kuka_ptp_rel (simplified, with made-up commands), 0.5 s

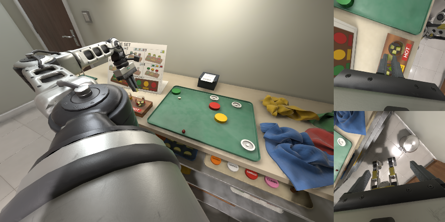R joints 133 40 -102 104 -55 98 -117, 372 -156 315, 0 0 -100, 0 -100 0, 110. L joints 94 119 -92 78 -72 90 -88, 181 642 111, 24 -26 -94, -74 -67 0, 12. Torso joints 378. Base. Head 63 42. Camera 79 74 438, 34 66 -67, 89 -46 0

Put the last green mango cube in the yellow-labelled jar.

R: PTP_REL {A1 -0.14, A2 0.15, A3 -0.09, A4 0.36, A5 -0.17, A6 -0.27, A7 0.11}
L: PTP_REL {A1 2.71, A2 -1.98, A3 -4.94, A4 -13.14, A5 -0.64, A6 1.79, A7 -14.65}
L: GRIP(9.9)
SET_torso({t1 2.1})
